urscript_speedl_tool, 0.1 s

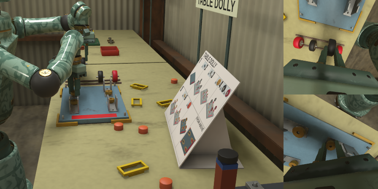R -269 452 1318, 0 100 0, -75 0 66, 28. L -266 360 1528, -1 100 0, -98 -1 -19, 22. Base. Camera 495, 1 33 94, 100 -2 0

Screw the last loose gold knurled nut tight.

speedl(in_tool([0.000, 0.000, 0.000, 0.00, 0.00, 0.00]), a=5) # right
rq_move(165) # right
speedl(in_tool([0.000, 0.000, 0.000, 0.00, 0.00, 0.00]), a=5) # left
rq_move(255) # left
set_base([0.000, 0.000, 0.00])
